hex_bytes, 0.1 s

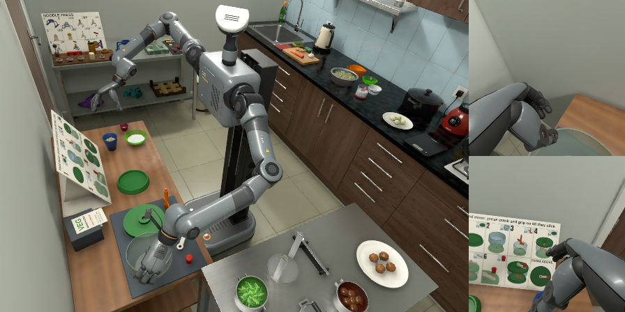R -514 838 1205, 10 87 -48, -98 -1 -21, 96, tips 17 -13 122, 29 106 123, 6 107 125, -18 107 121. L -194 951 476, -43 90 5, 9 -1 100, 30, tips 17 -24 123, 26 -70 124, 6 -70 124, -15 -70 121. Base. Camera 1892, 8 66 75, 99 -12 0

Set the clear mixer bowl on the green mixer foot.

8008008008008008000008008008008008008008008008008008008007E37FF86A80B804805AF7800800800800800800800800800800800800800800800
